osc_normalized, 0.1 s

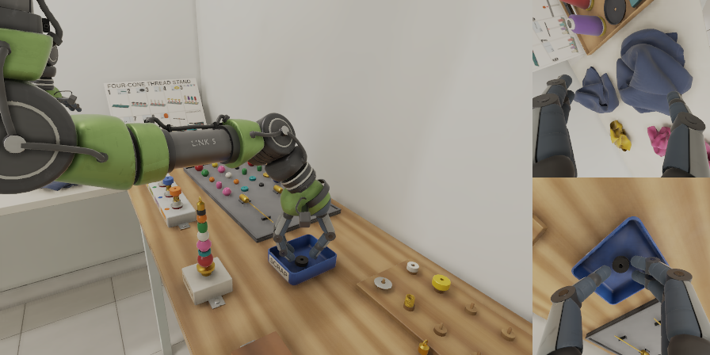R 351 -395 32, 0 0 -100, -38 93 0, 27, tips 0 -23 145, 12 22 146, -12 22 147. L 520 466 149, 49 27 -83, -80 -25 -55, 126, tips 0 75 145, 12 -74 147, -12 -74 147. Base. Camera -157 -542 419, 84 37 -40, 41 -91 1

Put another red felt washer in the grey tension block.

[-0.007, -0.032, 0.053, -0.001, 0.000, -0.007, 0.55, 0.000, 0.000, 0.000, 0.000, 0.000, 0.000, 0.000, 0.000, 0.000, 0.000, 0.000, 0.000, 0.000, 0.000, 0.000, -1.00, 0.000, 0.000, 0.000, 0.000, 0.000, 0.000, 0.000, 0.000, 0.000, 0.000, 0.000, 0.000]
